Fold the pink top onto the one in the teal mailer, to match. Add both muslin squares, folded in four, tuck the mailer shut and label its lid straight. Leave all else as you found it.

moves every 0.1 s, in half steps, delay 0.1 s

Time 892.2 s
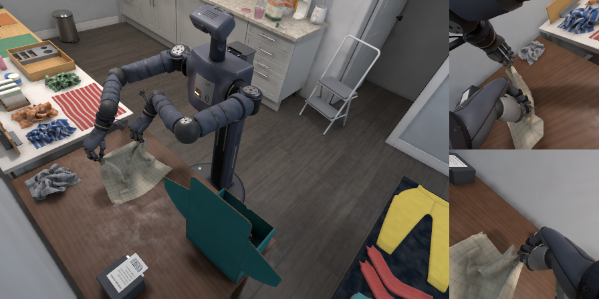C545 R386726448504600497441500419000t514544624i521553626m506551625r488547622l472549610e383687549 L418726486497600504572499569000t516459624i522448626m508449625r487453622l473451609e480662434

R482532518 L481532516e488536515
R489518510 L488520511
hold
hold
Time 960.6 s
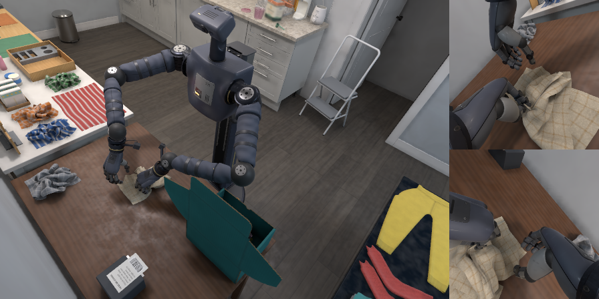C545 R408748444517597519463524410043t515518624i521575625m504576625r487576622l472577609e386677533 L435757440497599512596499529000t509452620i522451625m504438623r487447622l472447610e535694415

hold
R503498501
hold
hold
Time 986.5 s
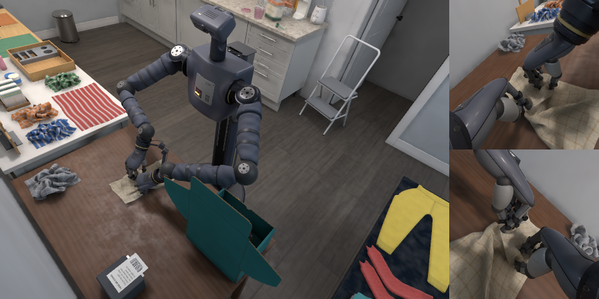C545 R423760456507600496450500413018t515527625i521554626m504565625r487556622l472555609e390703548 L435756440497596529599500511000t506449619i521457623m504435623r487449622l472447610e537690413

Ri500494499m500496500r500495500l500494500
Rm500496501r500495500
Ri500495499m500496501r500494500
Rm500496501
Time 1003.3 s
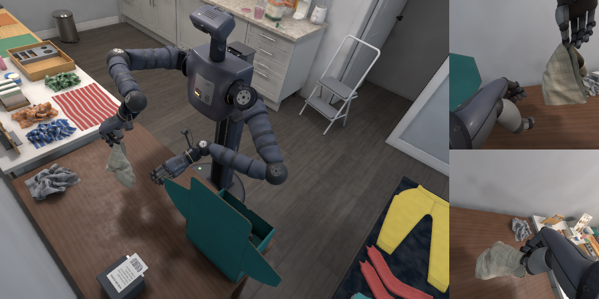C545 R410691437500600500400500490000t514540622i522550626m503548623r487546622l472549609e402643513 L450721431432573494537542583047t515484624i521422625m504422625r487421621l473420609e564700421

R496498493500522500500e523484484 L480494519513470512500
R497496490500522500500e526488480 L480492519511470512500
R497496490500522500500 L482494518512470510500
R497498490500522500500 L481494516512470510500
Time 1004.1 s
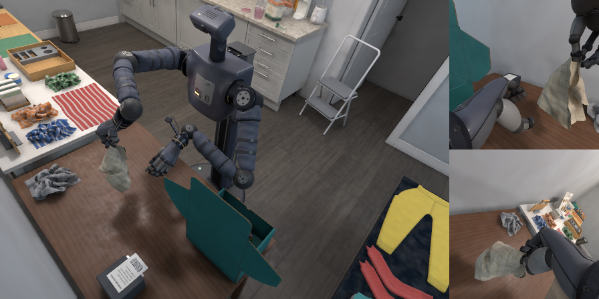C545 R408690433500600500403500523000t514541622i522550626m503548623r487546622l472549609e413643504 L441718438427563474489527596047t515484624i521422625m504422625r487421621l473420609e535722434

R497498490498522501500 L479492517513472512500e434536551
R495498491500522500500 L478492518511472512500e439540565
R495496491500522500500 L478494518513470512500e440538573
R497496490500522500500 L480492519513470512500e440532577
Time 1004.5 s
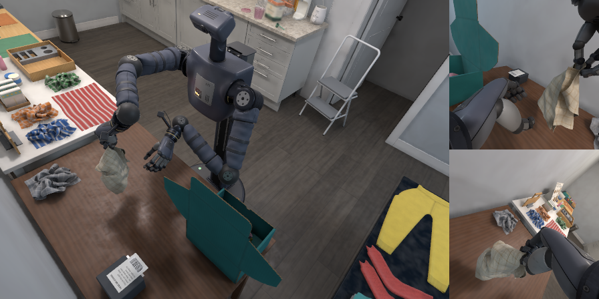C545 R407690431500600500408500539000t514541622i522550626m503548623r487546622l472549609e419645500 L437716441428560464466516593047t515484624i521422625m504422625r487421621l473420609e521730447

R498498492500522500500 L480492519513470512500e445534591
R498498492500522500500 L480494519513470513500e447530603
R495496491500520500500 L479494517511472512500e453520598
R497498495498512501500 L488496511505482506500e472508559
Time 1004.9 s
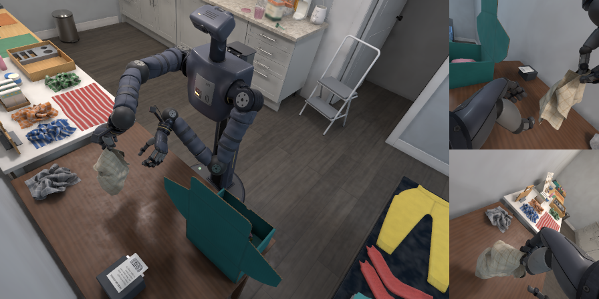C545 R407689429500600500416500554000t514541622i522550626m503548623r487546622l472549609e428647495 L433714445432558454445502584047t515484624i521422625m504422625r487421621l473420609e510736468

hold
hold
hold
hold
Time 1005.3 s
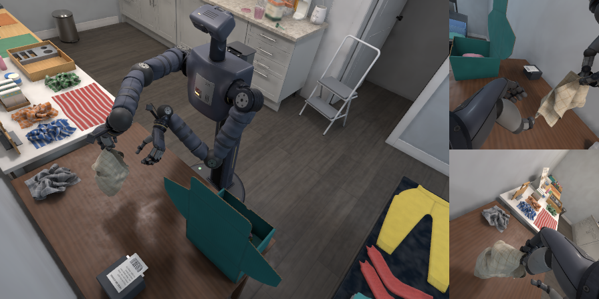C545 R407689429500600500418500557000t514541622i522550626m503548623r487546622l472549609e429647494 L432714446434557452441500581047t515484624i521422625m504422625r487421621l473420609e508736470

hold
hold
hold
hold
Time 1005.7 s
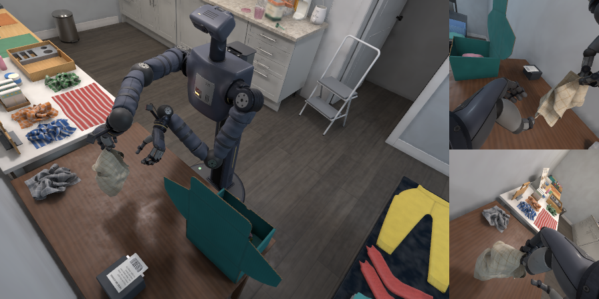C545 R407689429500600500418500557000t514541622i522550626m503548623r487546622l472549609e429647494 L432714446434557452441500581047t515484624i521422625m504422625r487421621l473420609e508736470

hold
hold
hold
hold
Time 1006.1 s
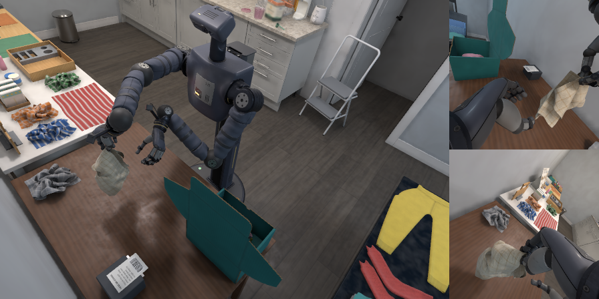C545 R407689429500600500418500557000t514541622i522550626m503548623r487546622l472549609e429647494 L432714446434557452441500581047t515484624i521422625m504422625r487421621l473420609e508736470

hold
L499498494500514500500t500498500i500502500m500503500r500502500l500503500e516508501
L496496488500528500500t500495500i500504500m500505500r500505500l500506500
L497496486501532502500i500504500m500505500
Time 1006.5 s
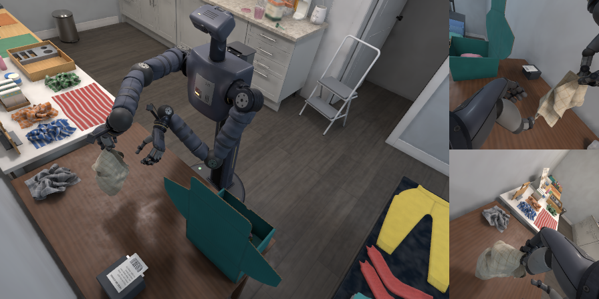C545 R406689429500600499418500557000t514541622i522550626m503548623r487546622l472549609e429647494 L431714445431557457447500585045t515484624i521423625m504424625r487422621l473421609e512738469

L497494486501534502500t500496500i500504500m500504500r500505500
L497494486500534500500i500501500m500501500
R500500500 L497496486500534500500t501484497i500508499m500504499
L495496485500534500500t500497500i500501500m500501500
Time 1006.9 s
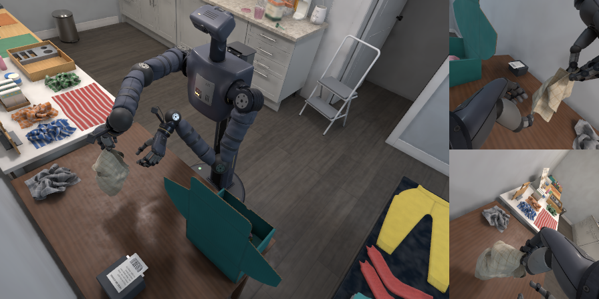C545 R407689429500600499418500557000t514541622i522550626m503548623r487546622l472549609e429647494 L430713443422557476470500595036t515479624i521427625m504428625r487428621l473426609e521738462

L495496485500532500500t501486497i500508499m500505499
L495496487500532500500t500507502i500497501m500498501
L495496487500534500500
R500500500502502499500 L495494485500534500500
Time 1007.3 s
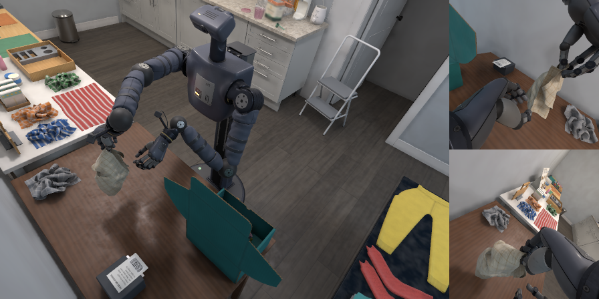C545 R407689428500600499418500557000t514541622i522550626m503548623r487546622l472549609e429647494 L429712440418557493491500600021t515469623i521433625m504431625r487428621l473426609e527737457

L495494485500530500500m500499500
L499496489500518500500
hold
R499498503 L499500503
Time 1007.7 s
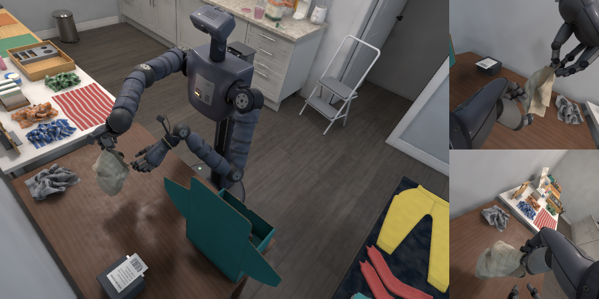C545 R407690428500600500418500557000t514541622i522550626m503548623r487546622l472549609e430648494 L428711438419557511513499599034t515477625i521429626m504428626r487428621l473426609e533734450

hold
hold
hold
hold
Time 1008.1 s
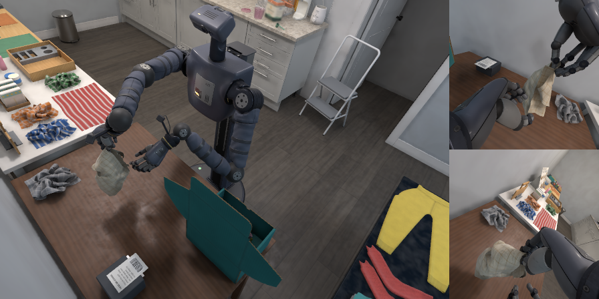C545 R407689429500600500418500558000t514541622i522550626m503548623r487546622l472549609e430647494 L428711438419557510512500599034t515477625i521429626m504428625r487428621l473426609e533734450

hold
hold
hold
hold
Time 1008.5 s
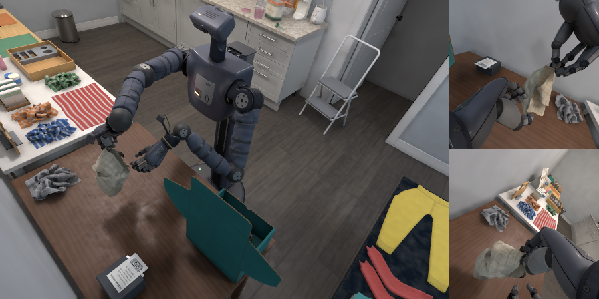C545 R407689429500600500418500558000t514541622i522550626m503548623r487546622l472549609e430647494 L428711438419557510512500599034t515477625i521429626m504428625r487428621l473426609e533734450

hold
hold
L492504502
L483510502
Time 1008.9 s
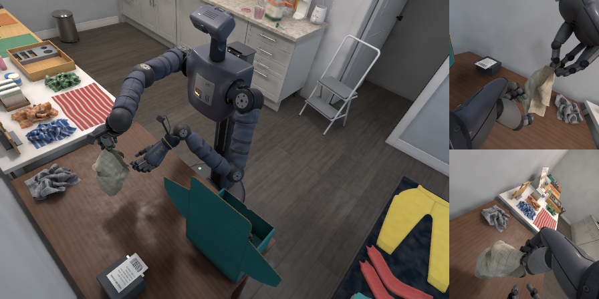C545 R407689428500600500418500558000t514541622i522550626m503548623r487546622l472549609e430647494 L428711438419557510512500599034t515477625i521429626m504428625r487428621l473426609e533734450

L479514502
L479514502
L481512503
L481512503
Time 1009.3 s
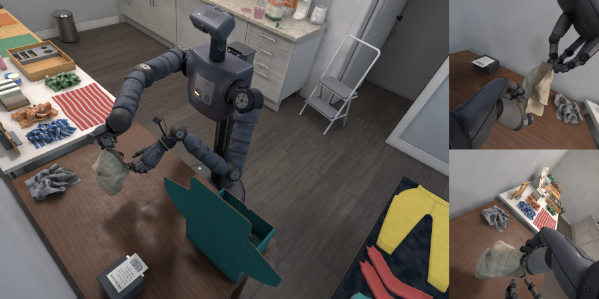C545 R407689428500600500418500558000t514541622i522550626m503548623r487546622l472549609e430647494 L424714439419558510512500599034t515477625i521429626m504428625r487428621l473426609e531735451

L481512503
L480512501
L480512501
L481512503
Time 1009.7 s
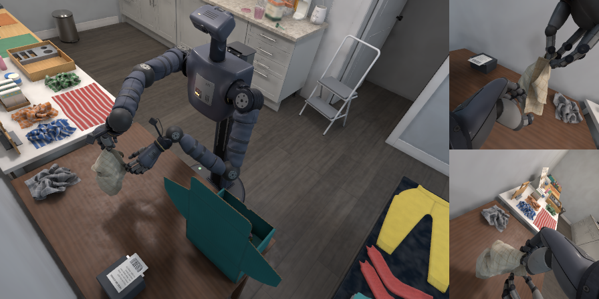C545 R407689428500600500418500558000t514541622i522550626m503548623r487546622l472549609e430647494 L419717439419557510512500599034t515477625i521429626m504428625r487428621l473426609e528735453

L489508501
hold
L500500500
hold
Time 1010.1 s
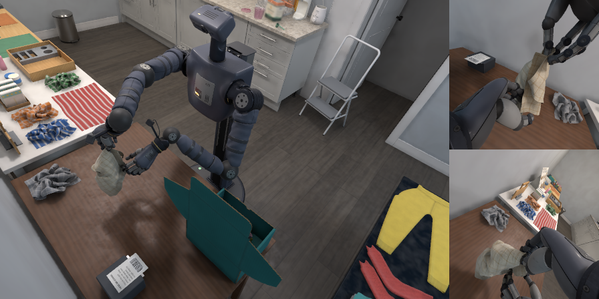C545 R407689428500600500418500558000t514541622i522550626m503548623r487546622l472549609e430647494 L417719439419557510512500599034t515477625i521429626m504428625r487428621l473426609e527735454

hold
hold
Lt500496500i500503500m500503500r500502500l500503500
Lt500494500i500506500m500505500r500505500l500505500
Lt500494500m500505500l500505500
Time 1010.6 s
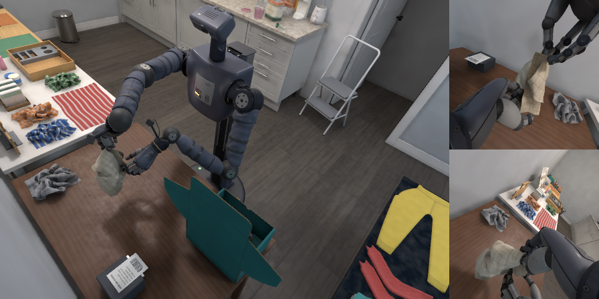C545 R407689428500600500418500558000t514541622i522550626m503548623r487546622l472549609e430647494 L417718439419557510512500599033t515477625i521429626m504429625r487429621l473426609e527735454

Lt500495500i500506500m500505500r500505500l500505500
Lt500495500i500506500m500505500r500505500l500505500
Lt500495500i500506500m500505500r500505500l500505500
Lt500495500i500506500m500506500r500505500l500505500
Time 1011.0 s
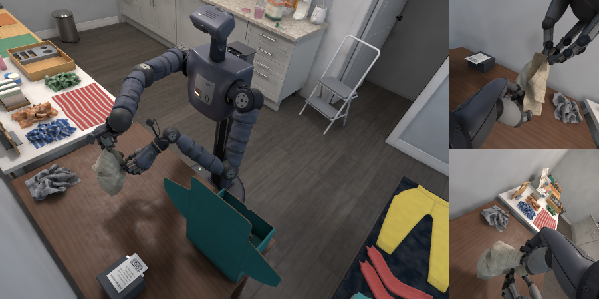C545 R407689428500600500418500558000t514541622i522550626m503548623r487546622l472549609e430647494 L417718439419557510512500599019t515470625i521437626m504436626r487435622l472433609e527735454

Lt500495500i500506500m500506500r500505500l500505500
Lt500495500i500506500m500506500r500505500l500505500
Lt500495500i500507500m500506500r500505500l500505500
Lt500495500i500507500m500506500r500505500l500505500
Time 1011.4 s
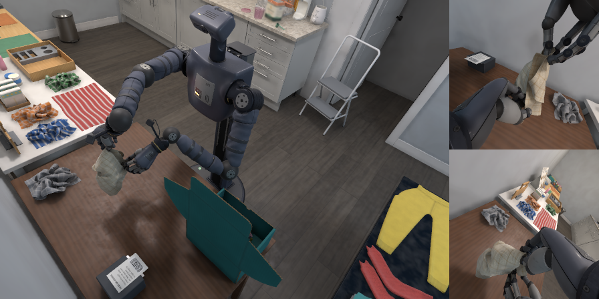C545 R407689428500600500418500558000t514541622i522550626m503548623r487546622l472549609e430647494 L417718439419557510512500599004t515463625i521445626m504444626r487442622l472440609e527735454

Lt499494499i500507498m500506499r500505500l500505500
Lt500492499i500506498m500506499r500505500l500505500
Lt500494499i500504499m500502499r500507500l500506500
Lt501486495i499508497m500504498l501506500
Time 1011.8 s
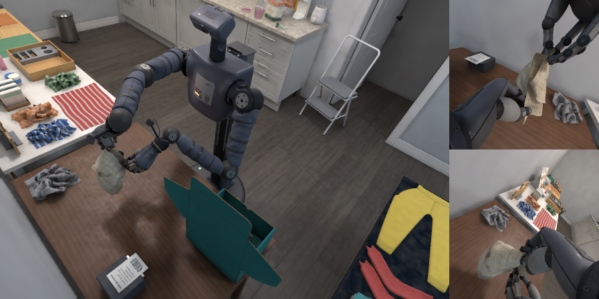C545 R407689428500600500418500558000t514541622i522550626m503548623r487546622l472549609e430647494 L417718439419557510512500599000t515462626i521447626m504448626r487448622l472446609e527735454

Lt502477491i498514495m500507497
Lt502472488i498517493m501508496
hold
hold
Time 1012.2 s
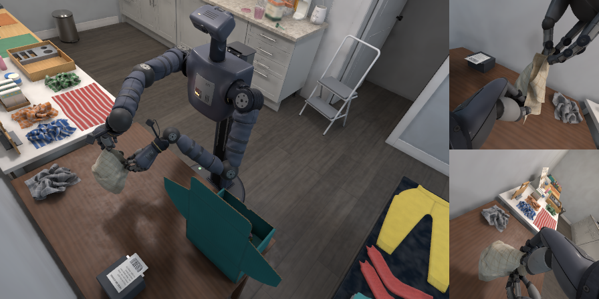C545 R407689428500600500418500558000t514541622i522550626m503548623r487546622l472549609e430647494 L417718439419557510512500599000t515461625i521447626m504449626r487453622l473451609e527735454

Lm500508496
hold
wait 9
Rt506533482i497476488m502493497r500502500l500501500
R498498501t504516493i499492496m501504500r499512501l498510501
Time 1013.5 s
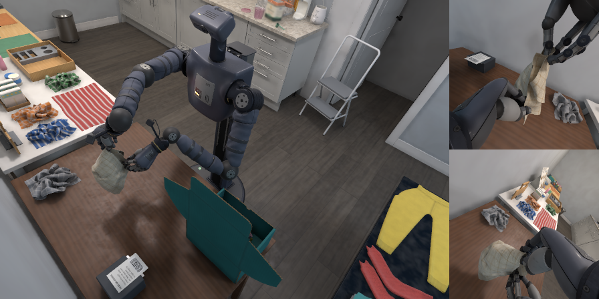C545 R407689428500600500418500558000t514541622i521550626m503548624r487547622l472549609e430647494 L417718439419557510512500599000t515461625i521448626m503448626r487453622l473452609e527735454

Rt501489501i500515501m500517502r499522502l498523501
R498498501t501476502i499526501m500525502r500529501l500525500
R498498501t501471502i499527499m501522501r501520499
Rt500481501i499517499m501515500r501511498l501510499
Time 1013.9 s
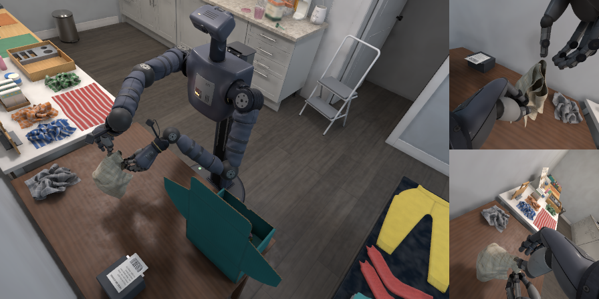C545 R406689429500600500418500558036t515521624i521573626m503571626r487575623l471575610e430647494 L417718439419557510512500599000t515461625i521447626m503448626r487453622l473452609e527735454

R499498503t500494500i500505499l501506499
R499498503m500503500
R498498501498498501500
Rt500501500l501500500
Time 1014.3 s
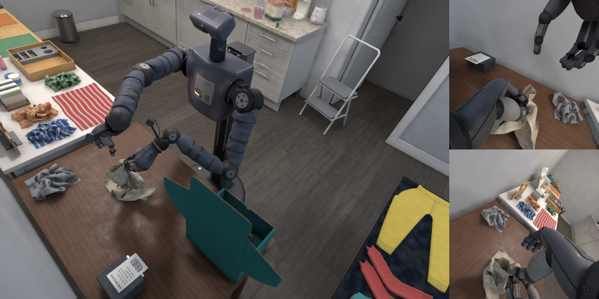C545 R406689429500600500418500557048t515515624i521578625m504578625r487578622l472581609e429647494 L417718439419557510512500599000t515461625i521447626m503448626r487453622l473452609e527735454

R498498501500500500500
R498498501
hold
R496498502500498500500
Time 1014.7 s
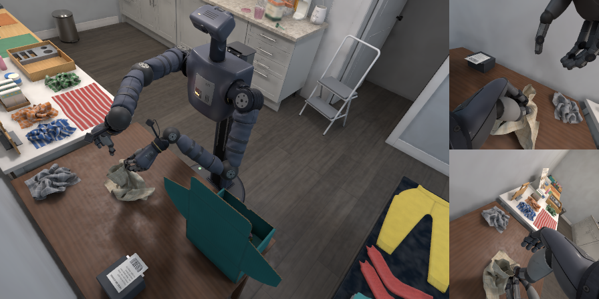C545 R406688429500600500418500557047t515516624i521578625m504578625r487578622l473580609e429647495 L417718439419557510512500599000t515461625i521447626m503448626r487453622l473452609e527735454

R483494511500488500500
R469490522500476500500
R461488529500470500500e422470550 L499500503498500501500
R461488529500470500500e434470551
